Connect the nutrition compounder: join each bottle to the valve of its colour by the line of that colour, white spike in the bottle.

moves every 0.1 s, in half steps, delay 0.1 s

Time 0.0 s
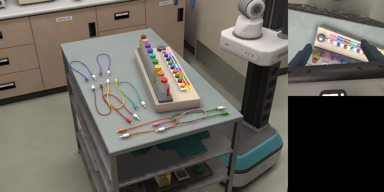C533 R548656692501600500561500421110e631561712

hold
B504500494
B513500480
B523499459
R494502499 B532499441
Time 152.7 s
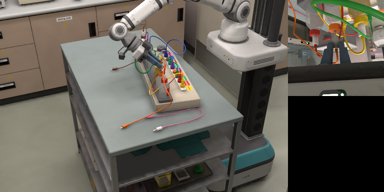C533 R516685593577563489515499599013e543618651

R500522500
R500526500
R500528500
R500530500
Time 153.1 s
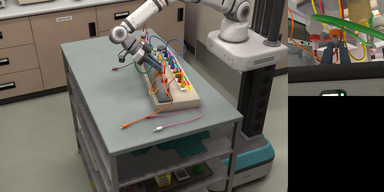C533 R516688593577562488515500599013e542620651

R500526500
hold
hold
R500512500500500502500
R502504500500500500510
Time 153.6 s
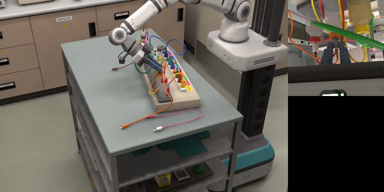C533 R516689593578562488515500599013e541621651

R502502500500500500508
hold
hold
R496494501
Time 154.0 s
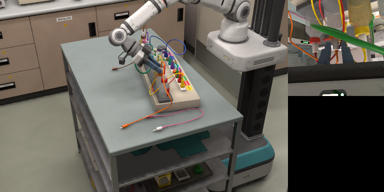C533 R516689593578562488515500599021e541620651

R477480503
R454466504500500502500
R431468487493496521500
R419484466486490544509
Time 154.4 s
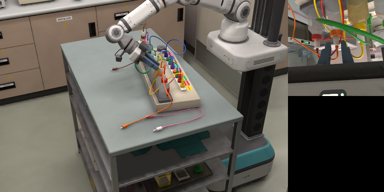C533 R506683592574566488514503599021e539626651

R433514441485482560500
R449544422483474568500
R454562410485468570500
R452566408485464568500
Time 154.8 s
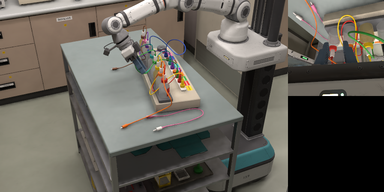C533 R495689580543589488495515599030e543629643

R451570406487462569500
R453570406487462569500
R454566408488462565500
R456560417489464559500
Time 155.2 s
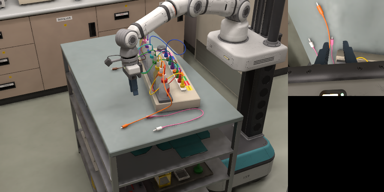C533 R485704560499599485460513591030e550633634

R464556431491470551500
R473548445493476541500
R485538466495484525500
R491528484497492512500
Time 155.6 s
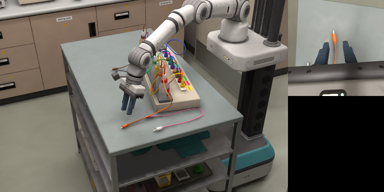C533 R477717546470592476439501579030e553638629

R497514495
R500504498500500502500
hold
hold
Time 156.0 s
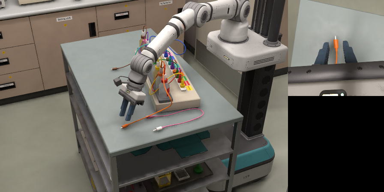C533 R477718545468592476438499578030e553639628

R500524498
R500546498
R500548498
R500534498
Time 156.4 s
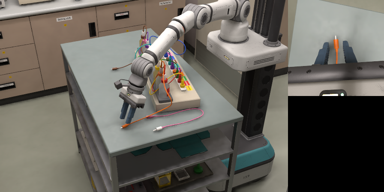C533 R477725545468592476438499578030e552644628

R502520500
R502512500500500500470
hold
hold
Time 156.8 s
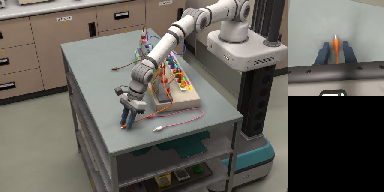C533 R477729545468592476438500579030e552646627

hold
hold
hold
R500494502498502500500
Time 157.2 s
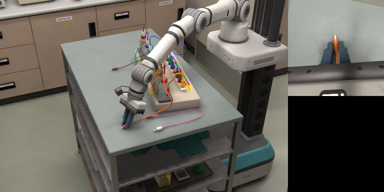C533 R477729545468592476438500579012e552646627

R503462505495506497500
R510428512490514492500
R525406528475534484500
R540400541462554476500
